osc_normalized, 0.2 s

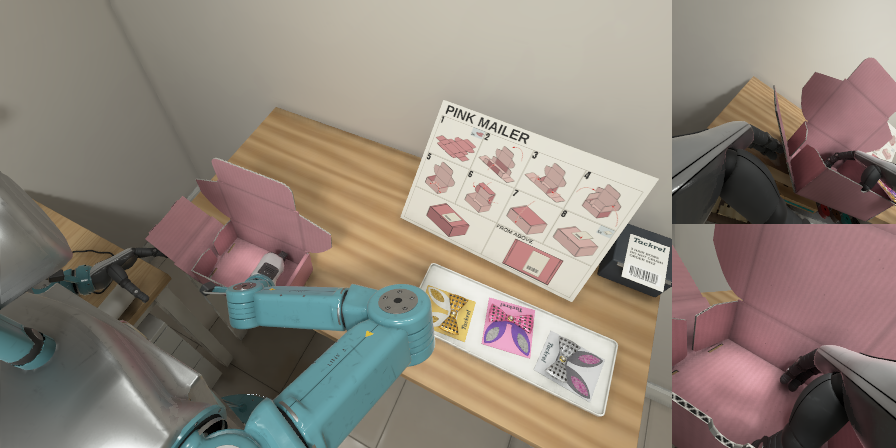R 403 19 19, 3 31 -95, 100 4 5, 73, tips 16 2 124, 21 90 126, 5 90 125. L 285 218 61, 19 -96 -23, -96 -23 14, 96, tips 15 12 123, 21 -104 125, 4 -106 126. Base. Camera 141 -369 873, 46 31 -83, 49 -87 -6

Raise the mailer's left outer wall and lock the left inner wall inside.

[0.000, 0.000, 0.000, 0.000, 0.000, 0.000, -0.47, 0.000, 0.000, 0.000, 0.000, 0.000, 0.000, 0.000, 0.000, 0.000, 0.015, 0.018, 0.002, 0.111, -0.182, -0.093, -1.00, 0.000, 0.000, 0.000, 0.000, 0.000, 0.000, 0.000, 0.000, 0.000, 0.000, 0.000, 0.000]
